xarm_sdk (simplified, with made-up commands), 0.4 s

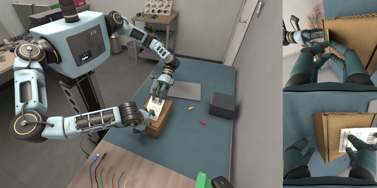R 475 -68 879, -5 51 -86, -7 86 51, 84, tips 19 -50 131, 19 50 131, -19 50 131, -19 -50 131. L 465 61 925, 8 -85 -52, 3 52 -85, 0, tips 19 4 131, 19 -8 131, -19 -5 131, -19 7 130. Base. Camera 727 -430 1467, -44 60 -67, 83 55 -6
right.set_servo_cartesian([474.7, -68.4, 879.0, 149.1, -0.2, -175.1])
right.set_gripper_position(637)
right.move_thumb(18.8, -50.0, 130.8)
right.move_index(18.6, 49.9, 130.9)
right.move_middle(-18.6, 50.5, 130.8)
right.move_ring(-18.6, -49.8, 131.0)
left.set_servo_cartesian([465.3, 61.0, 924.9, -121.2, 3.7, -176.9])
left.set_gripper_position(0)
left.move_thumb(18.8, 3.6, 131.1)
left.move_index(18.6, -7.6, 130.7)
left.move_middle(-18.6, -4.7, 131.4)
left.move_ring(-18.6, 6.8, 130.2)
base.move(0.0, 0.0, 0.0)

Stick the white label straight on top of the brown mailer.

right.set_servo_cartesian([473.1, -56.7, 851.7, 149.2, 0.0, -175.2])
right.move_thumb(18.8, -50.2, 130.8)
right.move_index(18.6, 50.0, 130.7)
right.move_middle(-18.6, 50.8, 130.3)
right.move_ring(-18.6, -50.5, 130.8)
left.set_servo_cartesian([464.9, 72.6, 903.4, -123.9, 3.6, -177.1])
left.move_thumb(18.1, -7.2, 125.7)
left.move_index(17.6, 9.4, 121.7)
left.move_middle(-19.6, 10.3, 123.4)
left.move_ring(-19.6, -7.2, 124.2)
base.move(-0.2, -0.2, 0.0)
